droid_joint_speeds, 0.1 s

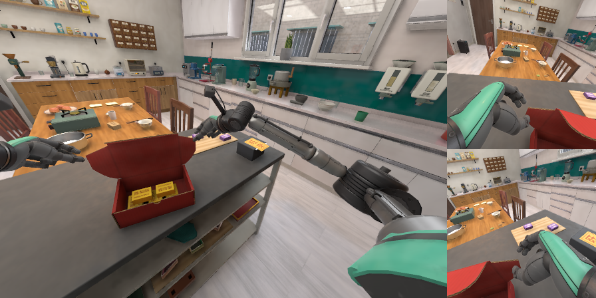R joints 68 54 -50 106 49 -60 92, 631 -173 204, 35 61 -71, 87 -49 2, 31, tips 15 25 124, 24 70 125, 6 71 125, -10 41 66, -21 39 59. L joints 45 31 -14 109 34 -78 72, 621 179 201, 36 -61 -70, -87 -50 -1, 25, tips 15 -29 124, 23 -68 125, 6 -68 125, -10 -40 66, -21 -39 59. Torso joints 238. Base. Head -25 25. Camera 143 -39 461, 76 -38 -53, -42 -91 6

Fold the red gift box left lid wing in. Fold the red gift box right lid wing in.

[-0.06, -0.14, -0.06, -0.08, -0.17, 0.05, 0.06, 0.70, 0.000, 0.042, 0.000, 0.000, -0.031, 0.000, -0.003, -0.019, -0.010, 0.000, 0.000, 0.000, -0.001, 0.010, -0.014, 0.00, -0.11, -0.13, -0.08, -0.15, 0.10, 0.05, 0.72, 0.005, 0.018, 0.002, 0.000, 0.000, 0.000, 0.000, 0.000, 0.000, 0.000, 0.010, 0.007, 0.000, 0.000, 0.000, 0.000, 0.000, 0.000, 0.00, 0.00, 0.00]
